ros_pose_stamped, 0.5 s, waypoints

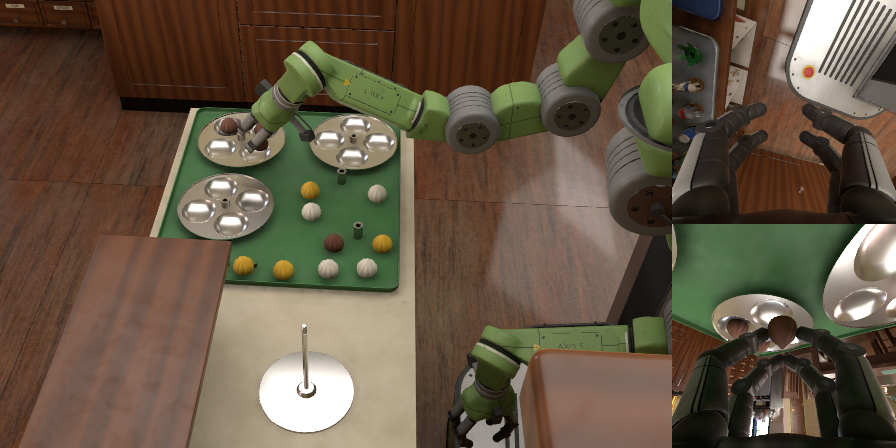R 702 -218 904, 51 -26 -82, 45 89 0, 28, tips 18 -23 146, 18 21 146, -18 5 147, -18 -6 147. L 213 187 560, 0 0 -100, -94 -34 0, 39, tips 18 27 147, 18 -27 147, -18 -27 147, -18 27 147. Base. Camera 397 997 1889, 8 -70 -71, -99 -12 1
right_pose: {position: {x: 0.7016, y: -0.2175, z: 0.9041}, orientation: {x: 0.223, y: 0.928, z: -0.071, w: 0.290}}
right_gripper: {position: 0.0280}
right_thumb: {thumb_x: 0.0184, thumb_y: -0.0232, thumb_z: 0.1459}
right_index: {index_x: 0.0184, index_y: 0.0207, index_z: 0.1461}
right_middle: {middle_x: -0.0184, middle_y: 0.0052, middle_z: 0.1474}
right_ring: {ring_x: -0.0184, ring_y: -0.0062, ring_z: 0.1473}
left_pose: {position: {x: 0.2130, y: 0.1873, z: 0.5599}, orientation: {x: 0.818, y: -0.575, z: 0.000, w: 0.001}}
left_gripper: {position: 0.0388}
left_thumb: {thumb_x: 0.0184, thumb_y: 0.0275, thumb_z: 0.1468}
left_index: {index_x: 0.0184, index_y: -0.0273, index_z: 0.1466}
left_middle: {middle_x: -0.0184, middle_y: -0.0273, middle_z: 0.1466}
left_ring: {ring_x: -0.0184, ring_y: 0.0274, ring_z: 0.1466}
base: {forward: 0.0000, left: 0.0000, turn_left: 0.000}

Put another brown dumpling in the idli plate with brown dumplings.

right_pose: {position: {x: 0.7192, y: -0.2454, z: 0.9035}, orientation: {x: 0.219, y: 0.929, z: -0.067, w: 0.292}}
right_gripper: {position: 0.0132}
right_thumb: {thumb_x: 0.0184, thumb_y: -0.0185, thumb_z: 0.1445}
right_index: {index_x: 0.0184, index_y: 0.0145, index_z: 0.1445}
right_middle: {middle_x: -0.0184, middle_y: -0.0054, middle_z: 0.1428}
right_ring: {ring_x: -0.0184, ring_y: 0.0045, ring_z: 0.1427}
left_pose: {position: {x: 0.2125, y: 0.1874, z: 0.5600}, orientation: {x: 0.818, y: -0.575, z: 0.000, w: 0.001}}
left_gripper: {position: 0.0392}
left_thumb: {thumb_x: 0.0184, thumb_y: 0.0277, thumb_z: 0.1468}
left_index: {index_x: 0.0184, index_y: -0.0279, index_z: 0.1468}
left_middle: {middle_x: -0.0184, middle_y: -0.0279, middle_z: 0.1468}
left_ring: {ring_x: -0.0184, ring_y: 0.0277, ring_z: 0.1468}
base: {forward: -0.0001, left: -0.0001, turn_left: 0.000}
